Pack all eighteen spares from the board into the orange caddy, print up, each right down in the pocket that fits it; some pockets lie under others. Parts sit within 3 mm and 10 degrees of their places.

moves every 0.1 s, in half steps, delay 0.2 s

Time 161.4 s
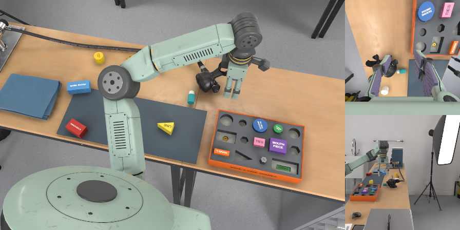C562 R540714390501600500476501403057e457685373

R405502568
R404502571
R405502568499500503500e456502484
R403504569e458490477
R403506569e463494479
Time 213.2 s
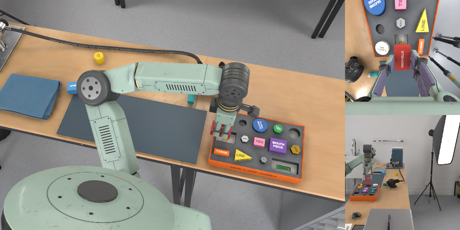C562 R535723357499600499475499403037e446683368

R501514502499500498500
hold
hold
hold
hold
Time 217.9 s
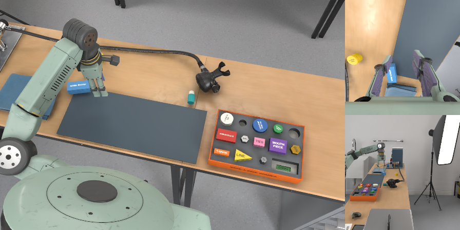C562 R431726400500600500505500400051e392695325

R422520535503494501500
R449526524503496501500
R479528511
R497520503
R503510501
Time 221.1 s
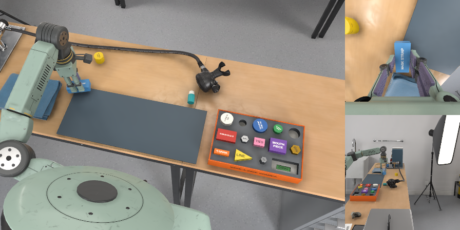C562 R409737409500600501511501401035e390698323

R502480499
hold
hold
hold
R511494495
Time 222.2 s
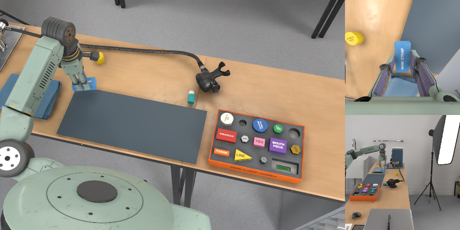C562 R419729405500600500509501400035e392693322

R609492449499506498500
R609492449499506498500
R609494449499506498500e514494527
R605494451499506498500e517502540
R610494451499506498500
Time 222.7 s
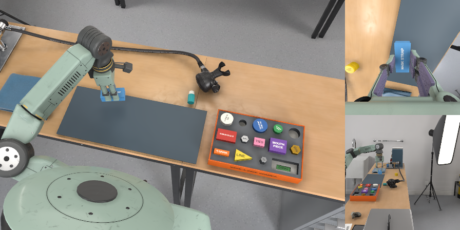C562 R447726392500600501504501400035e394689322

R607492450497506499500
R607492450497506499500
R609492449499506498500e540492559
R609494449499506498500e545494566
R608494452499508498500e555498572
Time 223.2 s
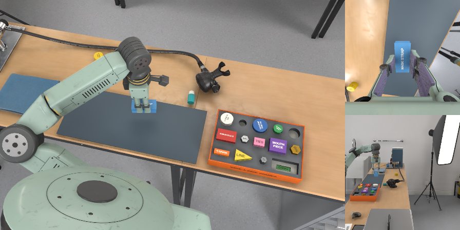C562 R474725379499600500498500400035e400684332

R610492451499508498500e566490574
R610492451499506498500e575498579
R605492451499506498500e585494573
R607494450499506498500e593498571
R609492449499506498500e603500569
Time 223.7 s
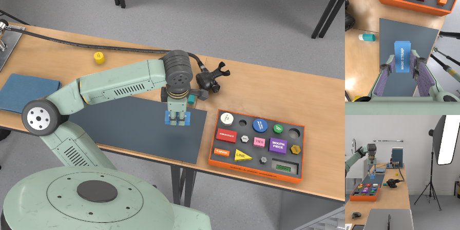C562 R501723367499600500493500400035e415683350

R609492449500506500500e617508570
R605494451500506500500e617502555
R609494449501506497500e624506547
R608494452501506497500e621496529
R607494450499508498500e624502521
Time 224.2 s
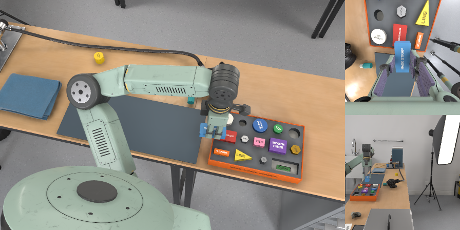C562 R529721354499600500487500401035e443682367

R608492452499506498500e627504513
R606494453501506497500e620500501
R604496454501506497500e615492488
R607498450501506497500e623512487
R603504452499506498500e618518482
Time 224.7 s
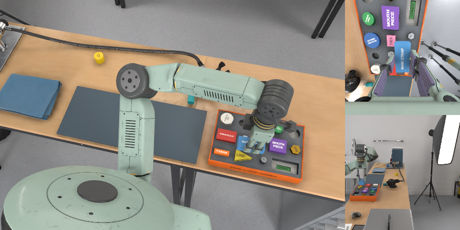C562 R556719342499600500482500402035e475682372

R586518461499506498500e589514480
R564526473e562510482
R538530486501502497500
R514526498
R501516502
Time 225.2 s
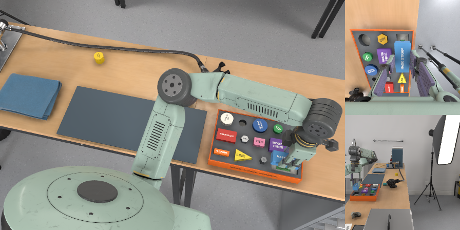C562 R580722330499600500477500403035e501685367

R499506503
hold
hold
hold
R498512501
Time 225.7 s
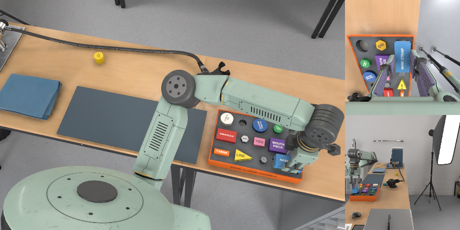C562 R582726330500600500477500403035e502686368

R499524503
R501528502
R500522500501500502500
R499520498
R500520500
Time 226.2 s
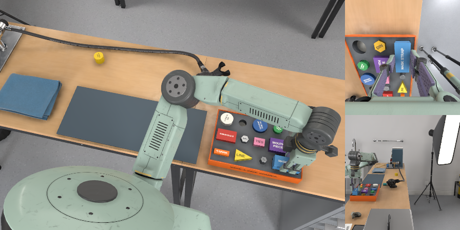C562 R582730331500600500477500403035e502688369

R501520502
R501516502
hold
hold
hold
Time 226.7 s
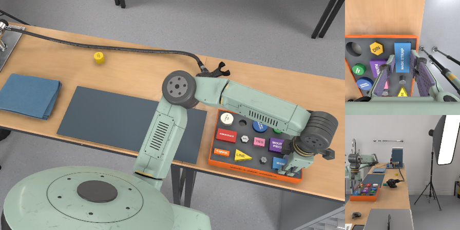C562 R582735331500600501477501403035e502690370

R499502498500500500514
R499502498500500500505
hold
R500500500
R500492500
R500478500
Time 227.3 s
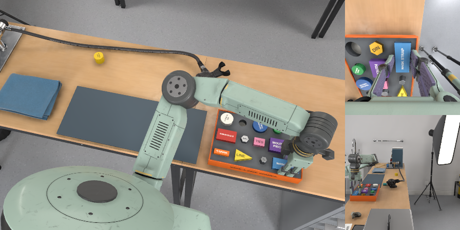C562 R582735330500600501477501403040e502690370

R490456507
R476436519
R450438536500500500511
R425464554
R409490567
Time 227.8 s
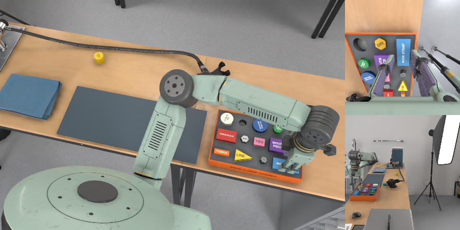C562 R579727332500600501477501403040e500687369

R402502572
R402504572
R405506568
R402506572
R404506571e390512497
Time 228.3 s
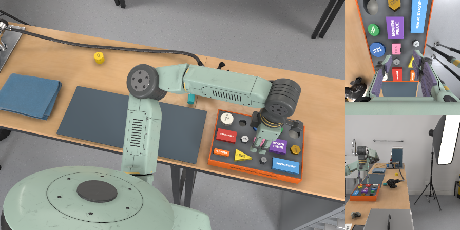C562 R558722348500600501476501403051e476688375

R404506571e391508488
R403504569e390498475
R403504569e395500468
R403504569e403504465
R405504568e408498458
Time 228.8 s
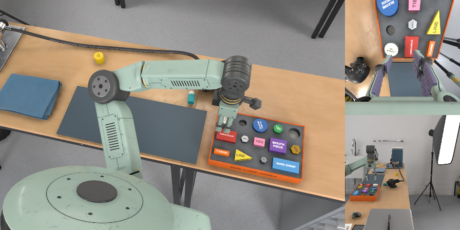C562 R533724365500600501476501403051e448692374

R407506568e419498458
R404504571e424496454
R405504568500500500500e433498455
R405504568e442506460
R407504568e452512468
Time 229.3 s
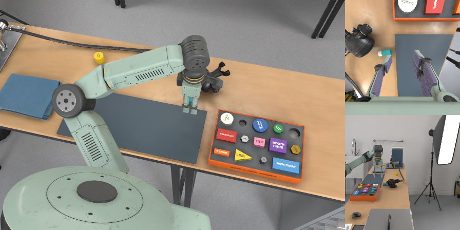C562 R508725383500600500476500403051e425693363

R406506570e458496462
R404504571e465492465
R403504569
R405504568
R405506568e484500483
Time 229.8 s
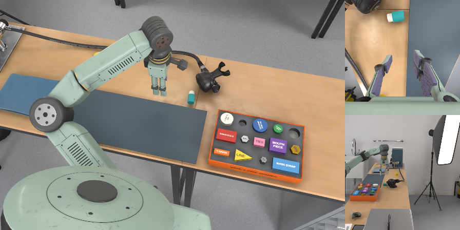C562 R483726401500600500476500403051e412693353

R404506571e490484481
R404504571
R408502570
R408506570
R406506570
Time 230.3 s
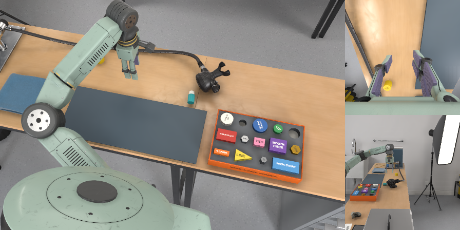C562 R458727419500600500476500403051e408693349

R406506570
R410504569
R416510564
R433520552501500502500
R455526537
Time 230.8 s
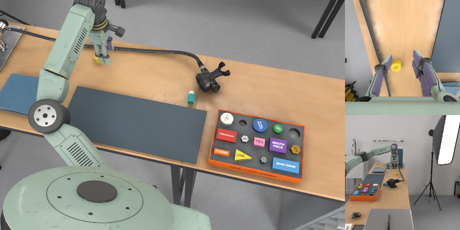C562 R434728436501600500477500403051e411696354

R482528519
R498520505
R503510501
hold
hold
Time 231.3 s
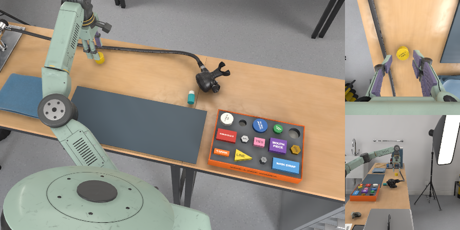C562 R423734444500600500476500403051e414699358

hold
hold
R502508499
R501518497
R501526497
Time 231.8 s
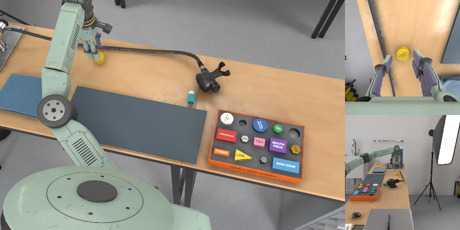C562 R424734444500600500477500403051e414699358

R501526497
R500520500
R500512500
R500506500
hold
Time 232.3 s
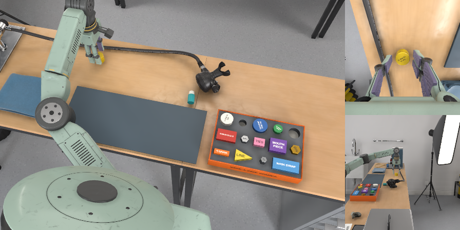C562 R424740443500600500477500403051e412702357

hold
R500500500500500500476
hold
hold
hold
hold
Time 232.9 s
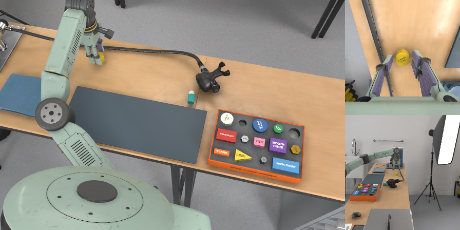C562 R424740443500600500477500403044e411702357

hold
hold
R500500500500500500492
R500496500
R500488500
R500478500
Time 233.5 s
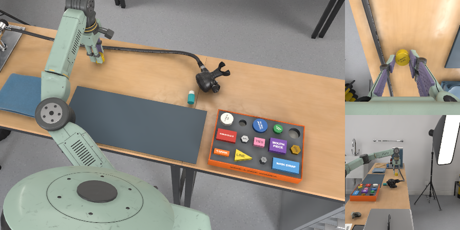C562 R424740443500600500477500403034e411702357

R500468500
R500466500
R500474500
R500488500
hold
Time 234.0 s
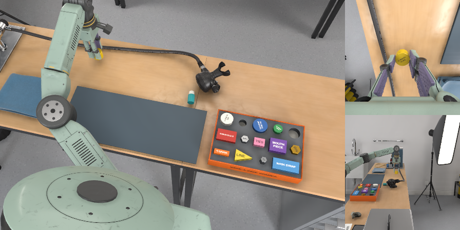C562 R424733443500600500477500403034e413699357

R500498500
hold
hold
R511500491
R527498476500498500500
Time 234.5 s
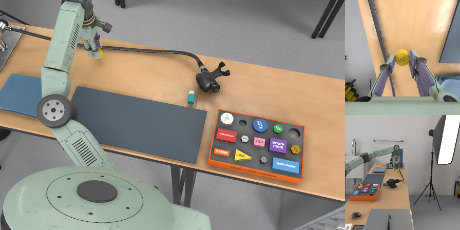C562 R424732443500600500477500403034e414698358

R550494453
R567490437500498500500
R582490426500498500500
R589488423497496499500
R593488422497496497500
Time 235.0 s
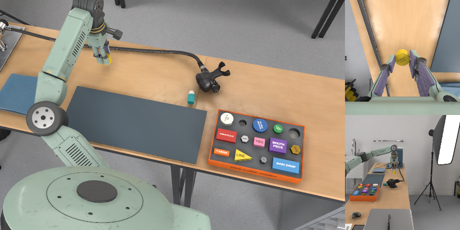C562 R435731433499600501478501403034e408697352

R595488423
R596490424497498499500
R596490429497496499500
R598488430
R599488432
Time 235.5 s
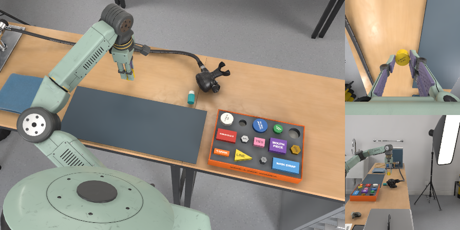C562 R459729414499600501480500402034e405694346

R603488435499498498500
R605488436499496498500
R604488438
R605488440497496499500
R608488443e555480537
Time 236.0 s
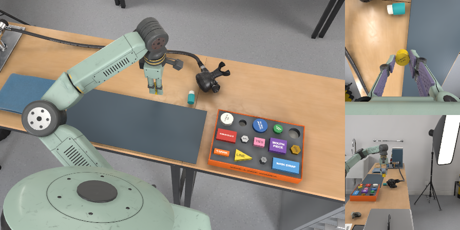C562 R484726397499600501483501401034e410688349

R611488444499496498500e563492547
R608490448e568494547
R611490449499498498500e579502553
R610488451499498498500e588496548
R612488452499496498500e596502548
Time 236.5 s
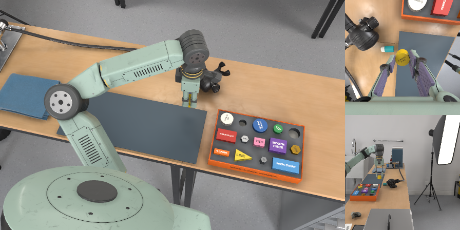C562 R512723383499600500486500401034e425683358

R612488457e603502543
R613490459499498498500e607496533
R612490461500498500500e609498526
R614490462502496499500e616506522
R616490466
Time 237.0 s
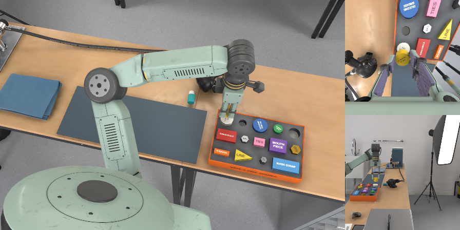C562 R540720372500600499488499401034e450682370

R617490468501498497500
R616490470501498497500
R615492473501496497500
R615498475
R614506478501498497500
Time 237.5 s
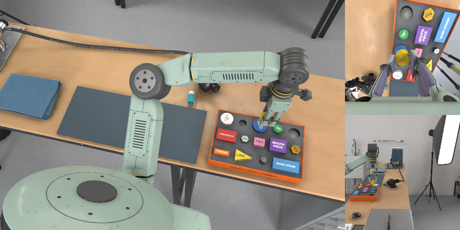C562 R570717363499600500491499400034e481681371

R593524484501498497500
R568538491
R533540497501498497500
R513532499
R501518502
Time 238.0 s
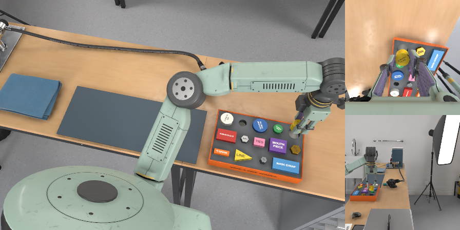C562 R593722358500600499493499400034e505683365

R499506503
hold
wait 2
R498512501
R498522501
R498526501
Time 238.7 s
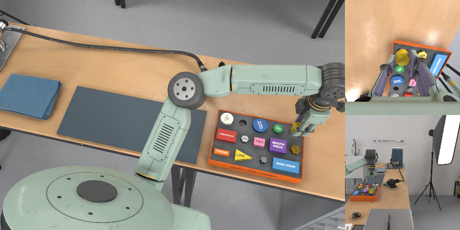C562 R594725358501600500493500400034e506685366

R500522500
R500522500
R501522502
R499520503
R500516500
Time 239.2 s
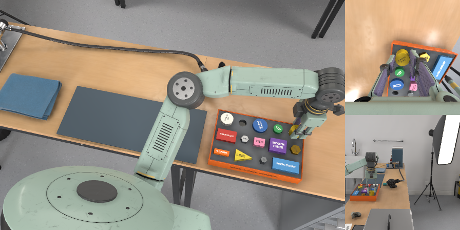C562 R594731358501600500493500400034e505687367

R500510500
hold
hold
R500500500500500500515
R500500500500500500505
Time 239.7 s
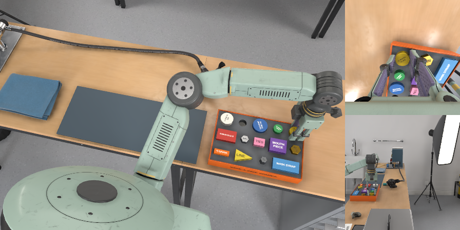C562 R594734359500600500493500400034e505689368

hold
hold
R500498500
R500484500
R496468502500498500500
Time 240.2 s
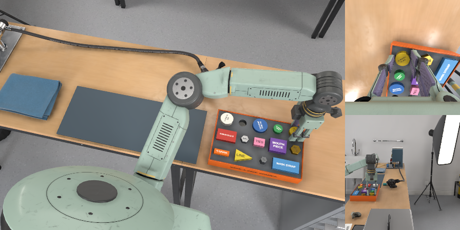C562 R594734359500600500493500400039e505689368

R478452509500486500500
R454444520500472500494
R435454530500464500500e443484513
R422466535501460502500e431502523
R418480537499460503500
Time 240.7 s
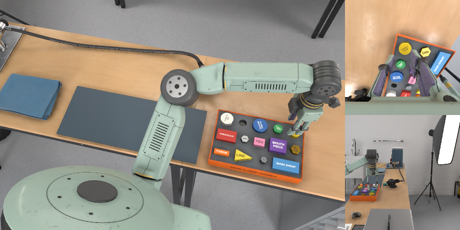C562 R588724361501600500506500400038e501684367

R416480538498460501500
R416478538498460501500
R416480538501458502500
R416480538501458502500
R416480538501458502500e422490496
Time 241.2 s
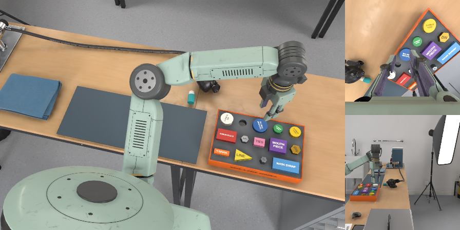C562 R566718371501600500541499409033e481682371

R416480538498460501500e431514506
R414480539498460501500e432516505
R414480539498460501500e432504494
R415478536499460503500e432490483
R416480538499458503500e434488478
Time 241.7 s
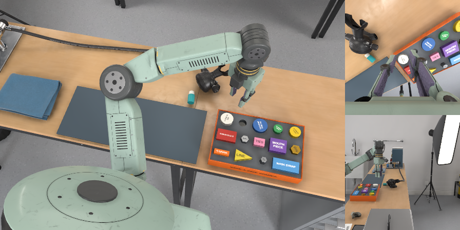C562 R545713380501600500571499430033e461682371

R418480537501460502500e438490476
R416480538501460502500
R418484537501460502500
R425508534500458500500
R436538529500460500500
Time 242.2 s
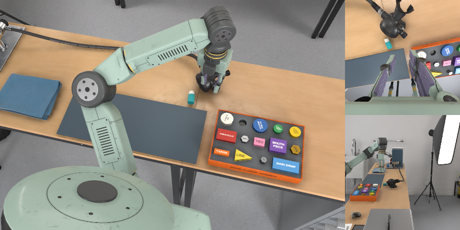C562 R523708390500600500592500460033e444680366

R457570521498466501500
R474588511499476503500
R491590504501488502500
R498578501
R500558500
